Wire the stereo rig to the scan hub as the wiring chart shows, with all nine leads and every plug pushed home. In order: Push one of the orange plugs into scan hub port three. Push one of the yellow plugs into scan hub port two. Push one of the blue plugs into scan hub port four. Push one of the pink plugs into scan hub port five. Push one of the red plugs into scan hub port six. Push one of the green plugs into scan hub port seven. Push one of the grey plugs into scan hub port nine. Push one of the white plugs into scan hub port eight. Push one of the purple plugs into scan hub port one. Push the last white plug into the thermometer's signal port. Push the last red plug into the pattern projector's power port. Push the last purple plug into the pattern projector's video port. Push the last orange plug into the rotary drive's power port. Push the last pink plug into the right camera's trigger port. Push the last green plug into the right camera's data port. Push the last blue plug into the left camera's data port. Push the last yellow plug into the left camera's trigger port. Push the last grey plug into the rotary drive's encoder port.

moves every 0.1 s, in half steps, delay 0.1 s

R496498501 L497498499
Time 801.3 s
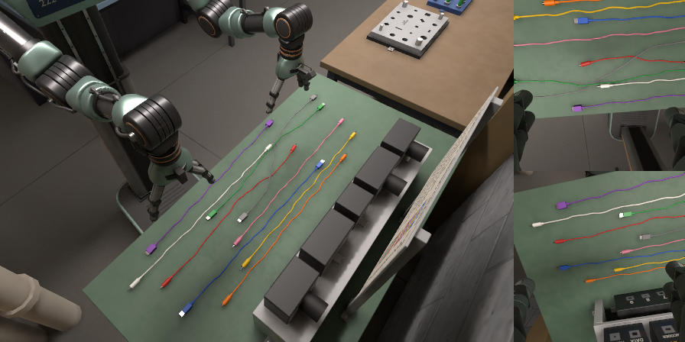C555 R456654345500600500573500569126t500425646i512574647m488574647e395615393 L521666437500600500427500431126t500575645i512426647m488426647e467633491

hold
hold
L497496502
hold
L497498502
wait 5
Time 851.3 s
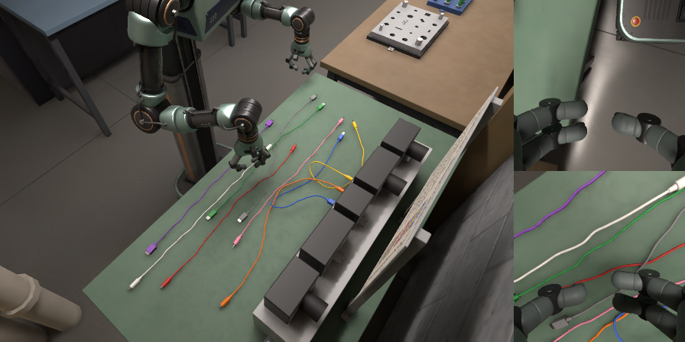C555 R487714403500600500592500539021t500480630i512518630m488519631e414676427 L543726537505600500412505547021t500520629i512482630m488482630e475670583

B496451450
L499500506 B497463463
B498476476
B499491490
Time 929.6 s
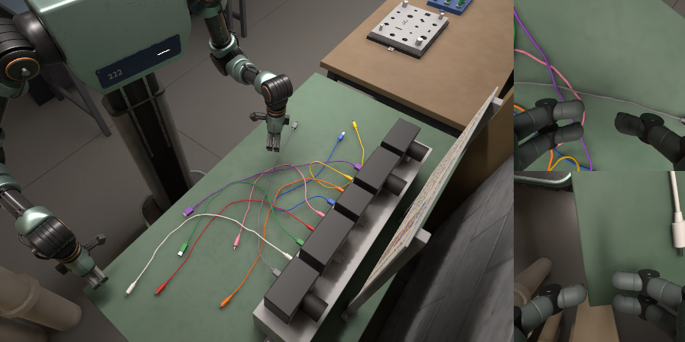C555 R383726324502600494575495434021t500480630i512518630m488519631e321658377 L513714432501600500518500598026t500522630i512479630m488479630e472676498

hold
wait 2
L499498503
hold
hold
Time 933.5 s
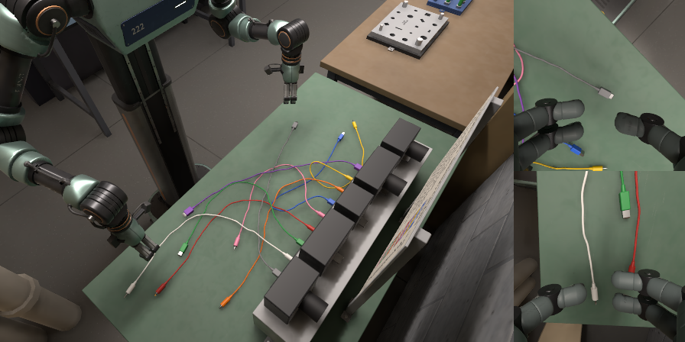C555 R419705334503600495587495451021t500480630i512518630m488519631e348636374 L525693466500600500498500600026t500522630i512479630m488479630e471655522

L498498501
R496502498
R493510493
R482526481
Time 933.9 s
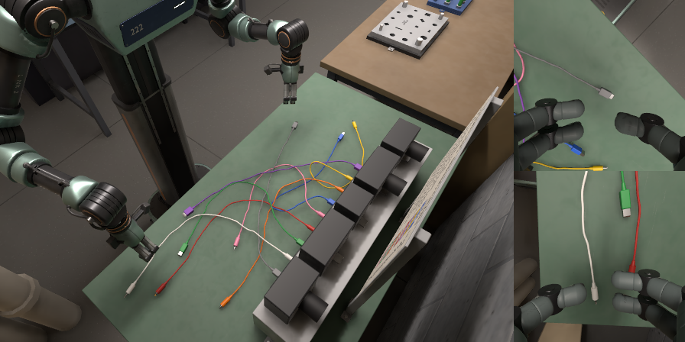C555 R419706333503600495587495451021t500480630i512518630m488519631e348636374 L524693466500600500498500600026t500522630i512479630m488479630e472655522

R470548462
R461560449
R458564448
R463556455
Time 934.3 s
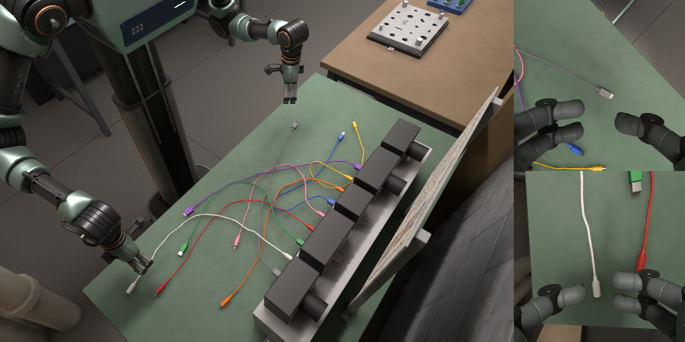C555 R413716326503600496587495451021t500480630i512518630m488519631e349637373 L524693466500600500498500600026t500522630i512479630m488479630e472655522

R476536471
R487518484
R495506496
hold
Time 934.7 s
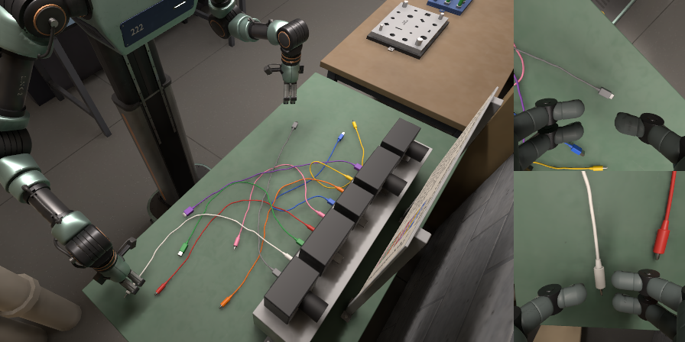C555 R407725318503600496587495451021t500480630i512518630m488519631e352638372 L524693466500600500498500600026t500522630i512479630m488479630e472655522

hold
hold
R498498501
R498502501
R500512500500498500500
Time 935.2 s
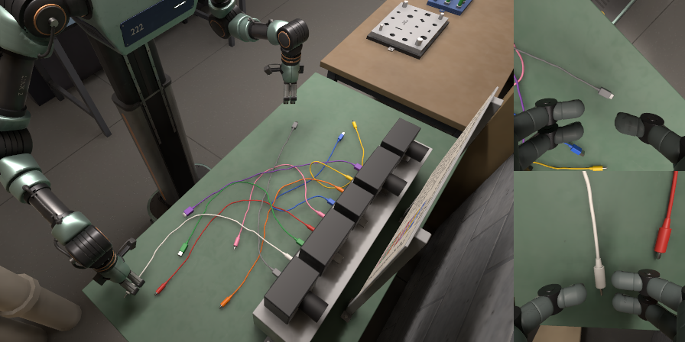C555 R407725318503600495587495451021t500480630i512518630m488519631e352638372 L524693466500600500498500600026t500522630i512479630m488479630e472655522

R502526499500494500500
R502540499
R501544502500496500500
R501534502
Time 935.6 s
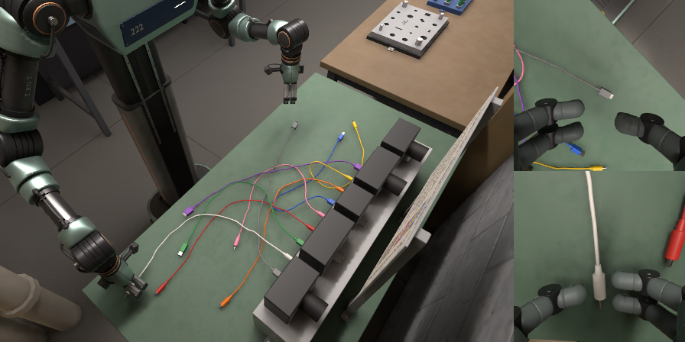C555 R407732318503600496588495453021t500480630i512518630m488519631e356642374 L524693466500600500498500600026t500522630i512479630m488479630e472655522

R499520503
R499506503497500499500
hold
hold
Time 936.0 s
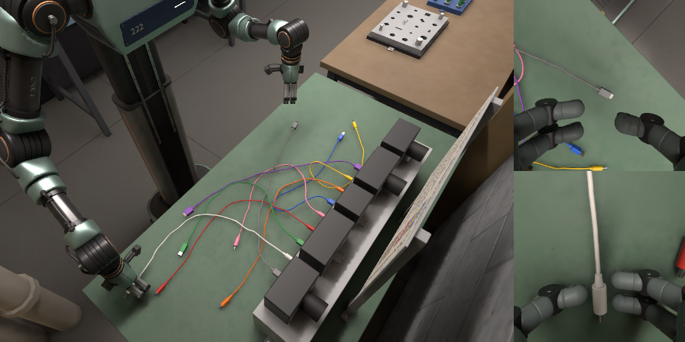C555 R408736318503600495589495454021t500481629i512518630m488519631e359644375 L524693466500600500498500600026t500522630i512479630m488479630e472655522

hold
Rt500503501i500495500m500495500
hold
Rt500503501i500495500m500495500
Rt500503501i500495500m500495500
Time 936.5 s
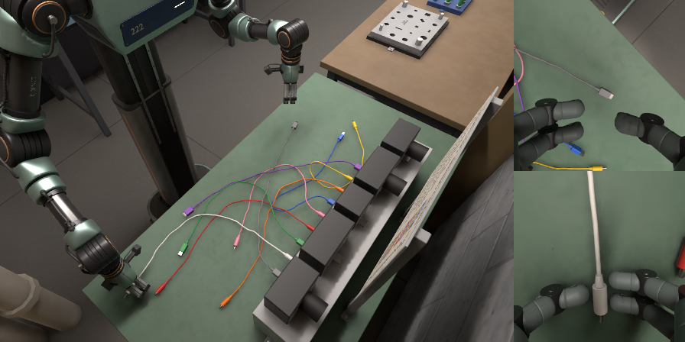C555 R408736318503600495589495454015t500483629i512515630m488516631e359644375 L524693466500600500498500600026t500522630i512479630m488479630e472655522

Ri500495500m500495500
Rt500503501i500495500m500495500
Rt500498501i500495500m500501500
Rt500501499i500499499m500498498
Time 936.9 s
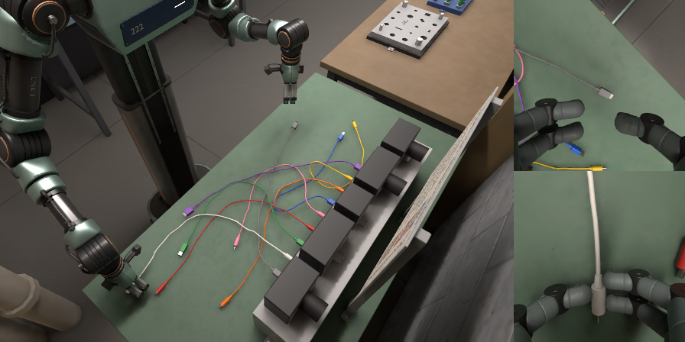C555 R408736318503600495589495454008t500486629i512510631m488512631e359644375 L524693466500600500498500600026t500522630i512479630m488479630e472655522

Rt500506496i500495497m500493496
R498502501t500512493i500492494m500489494
Rt500513493i500490494m500488494
Rt500513493i500489494m500488494 L498498501
